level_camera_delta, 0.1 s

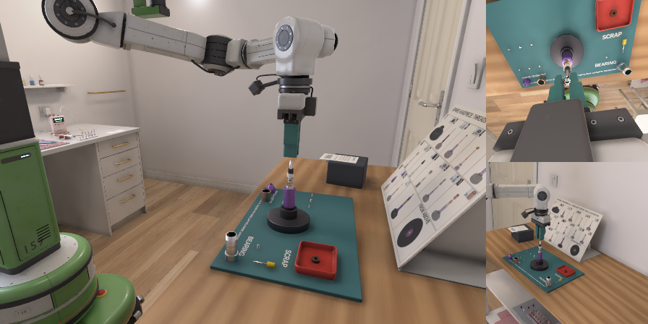R 105 156 590, 0 100 0, -32 0 -95, 13. Base. Camera 340, 0 29 96, 100 0 0

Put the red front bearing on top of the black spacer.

R500506499500500499497 B500500500
